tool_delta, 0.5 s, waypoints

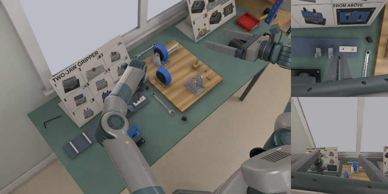R 301 697 704, -75 30 59, 65 24 72, 128. L 0 1125 687, -1 100 1, 63 0 78, 7. Base. Camera 1212, 4 85 53, 100 -4 0

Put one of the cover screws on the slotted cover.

R500499500500500500500 L419368440501499429493 B500500500
